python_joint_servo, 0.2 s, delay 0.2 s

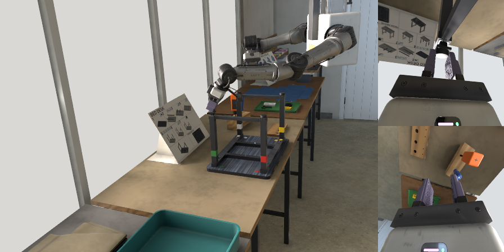R joints 71 42 -70 122 85 -89 -13, 430 -116 361, 0 24 -97, 100 0 0, 40. L joints 71 33 -44 34 65 -70 -30, 753 453 313, 44 -17 -88, 36 93 0, 24. Torso joints 468. Base. Camera 907 2006 754, -3 -95 -32, -100 6 -8
right.servo_j([1.242, 0.726, -1.227, 2.128, 1.475, -1.561, -0.219])
right.gripper.move(0.040)
left.servo_j([1.233, 0.568, -0.762, 0.587, 1.142, -1.220, -0.532])
left.gripper.move(0.024)
torso.move(0.468)
base.move(0.000, 0.000, 0.000)

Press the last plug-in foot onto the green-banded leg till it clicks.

left.servo_j([1.226, 0.565, -0.760, 0.578, 1.142, -1.210, -0.539])
left.gripper.move(0.000)
